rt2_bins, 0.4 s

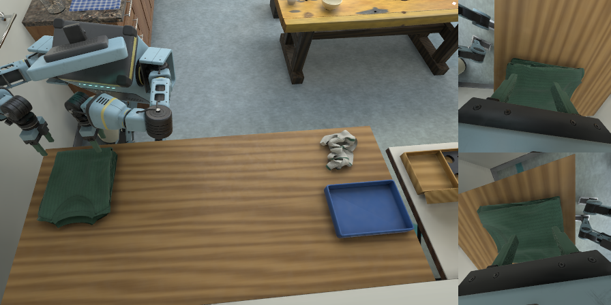R 447 -156 198, 20 6 -98, -95 -23 -21, 70. L 396 60 198, 20 5 -98, 95 22 20, 70. Base. Camera 907 686 1172, -49 -7 -87, -14 99 1

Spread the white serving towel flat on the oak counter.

0 128 128 128 128 128 128 94 128 128 128 128 128 128 92 126 149 129
